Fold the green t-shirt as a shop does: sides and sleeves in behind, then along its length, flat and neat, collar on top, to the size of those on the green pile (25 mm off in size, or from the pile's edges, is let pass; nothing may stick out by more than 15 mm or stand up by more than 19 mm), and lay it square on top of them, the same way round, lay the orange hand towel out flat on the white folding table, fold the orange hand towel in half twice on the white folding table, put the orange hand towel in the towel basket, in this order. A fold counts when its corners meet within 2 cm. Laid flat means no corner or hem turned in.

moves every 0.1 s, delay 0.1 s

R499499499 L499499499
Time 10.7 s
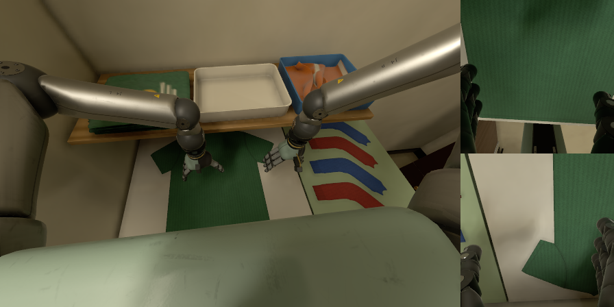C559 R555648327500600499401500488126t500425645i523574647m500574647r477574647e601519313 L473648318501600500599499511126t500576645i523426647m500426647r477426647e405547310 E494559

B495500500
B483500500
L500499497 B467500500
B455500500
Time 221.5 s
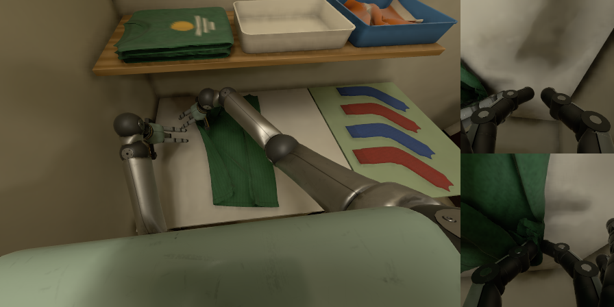C559 R456654395462585537416485449000t500492646i523582644m500509648r477578645e538600311 L426640354499588547401505489007t500513645i523399630m500489646r477401632e447633250 E494559

R499508499
R499505499499500499500
hold
hold
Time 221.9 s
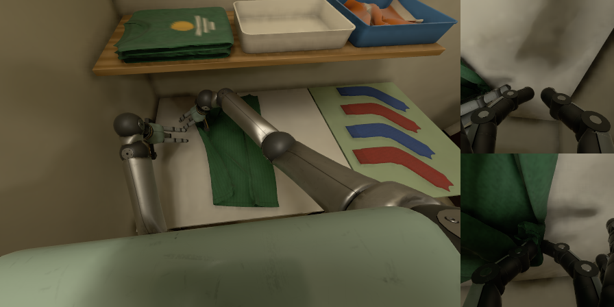C559 R456657395464586535416485449000t500492646i523582644m500509648r477578645e535597312 L426640354499588547401505489007t500513645i523399630m500489646r477401632e447633250 E494559

hold
Rt500530480i500501499m500455466r500502499
Rt500512491i500509494m500476484r500510495
Rt500489498i500513492m500505497r500519490
Rt500481499i500513491m500517499r500517490
Rt500478500i500513490m500520500r500513491
Rt500484501i500509492r500506495
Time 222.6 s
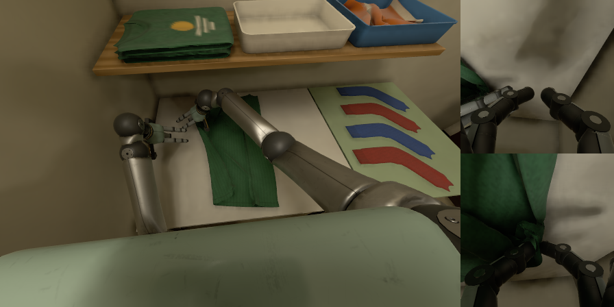C559 R456657395464586535415485449008t500486644i523593637m500512645r477595636e535597312 L426640354499588547401505489007t500513645i523399630m500489646r477401632e447633250 E494559

Rt500493500m500506500r500509492
Rr500508493
Ri500502499r500504496
Ri500501500r500504497
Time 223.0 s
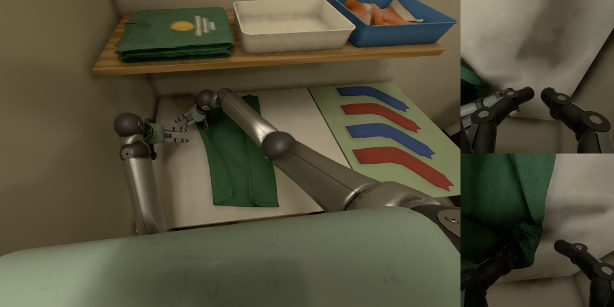C559 R456657395464586535416485449037t500472644i523602629m500527646r477601631e535597312 L426640354499588547401505489007t500513645i523399630m500489646r477401632e447633250 E494559

hold
hold
Rr500501499
hold
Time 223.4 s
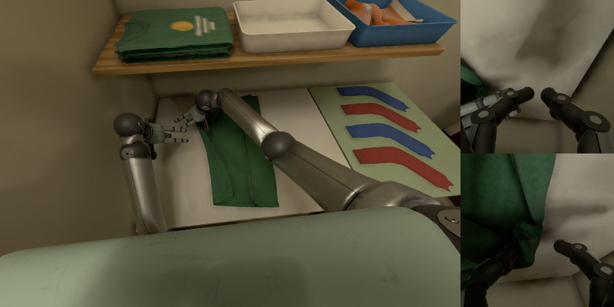C559 R456657395464586535416485449037t500472644i523603629m500527646r477603629e535597312 L426640354499588547401505489007t500513645i523399630m500489646r477401632e447633250 E494559

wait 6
R502489498502501501500
R502479496503501501500
R504476496504501501500
R504477495504502501500
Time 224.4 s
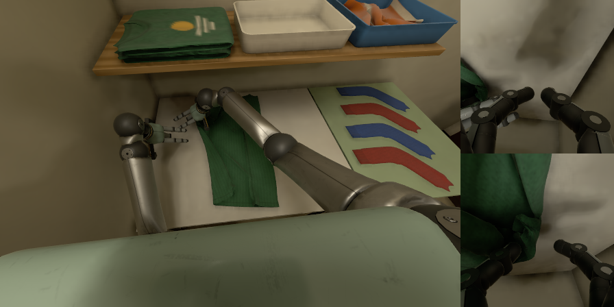C559 R456653395463585537415485449037t500472644i523603629m500527646r477603629e538599312 L426640354499588547401505489007t500513645i523399630m500489646r477401632e447633250 E494559

R505482495504502501500
R505487494504501501500
R507491494503500500500
R510492493502500500500
